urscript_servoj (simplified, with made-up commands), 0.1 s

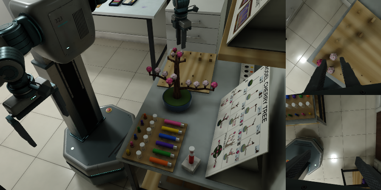R joints 98 80 -78 135 105 -103 57, 382 -398 288, 0 0 -100, 0 -100 0, 128. L joints 100 84 -118 125 80 -74 103, 411 470 86, 0 0 -100, 87 -49 0, 38. Torso joints 687. Camera 950 -577 868, -46 54 -71, 82 55 -11
right: servoj([1.7101, 1.3908, -1.3614, 2.3549, 1.8369, -1.7959, 0.9972])
right: rq_move(0)
left: servoj([1.7427, 1.4651, -2.0566, 2.1795, 1.3975, -1.2973, 1.7902])
left: rq_move(180)
set_torso([0.687])

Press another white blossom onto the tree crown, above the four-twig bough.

right: servoj([1.7092, 1.3905, -1.3620, 2.3545, 1.8358, -1.7951, 0.9970])
left: servoj([1.7065, 1.4386, -2.1065, 2.1495, 1.3544, -1.2220, 1.8008])
